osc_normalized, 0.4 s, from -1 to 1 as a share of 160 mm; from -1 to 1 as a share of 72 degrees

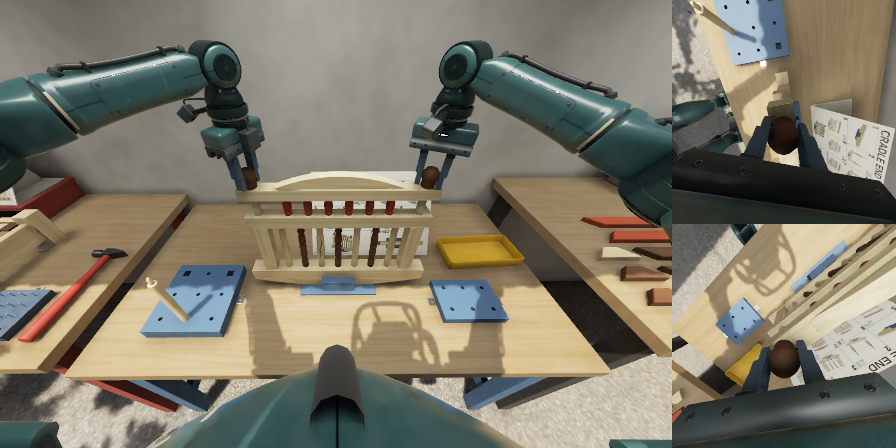R 549 -204 383, 0 0 -100, 43 90 0, 35. L 545 197 384, 0 1 -100, 92 -38 0, 35. Base. Head 0 42. Camera 113 0 640, 75 0 -66, 0 -100 0

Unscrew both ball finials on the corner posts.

[-0.002, 0.004, 0.001, -0.001, -0.001, 0.648, 1.00, 0.000, 0.000, 0.000, -0.007, 0.002, 0.645, 1.00, 0.000, 0.000, 0.000, 0.000, 0.000]
